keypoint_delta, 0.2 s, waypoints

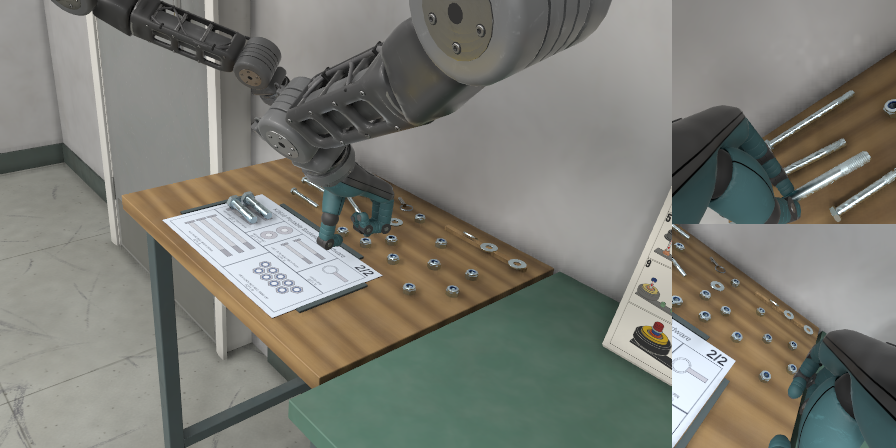R 46 439 794, 0 100 0, 79 1 61, 22, tips 16 21 106, 17 73 108, 6 43 74, -10 40 66. L -39 512 1298, 0 100 0, -76 0 -65, 0, tips 15 -37 124, 16 -57 126, 7 -44 67, -10 -41 59. Base. Camera 568, 3 46 89, 100 -5 0

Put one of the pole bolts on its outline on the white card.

R500500500496500497503500502t500500500i500500500m500500500r500500500 L478499451500500501500500501t501490496i502511496m500500498r500499499 B500500500
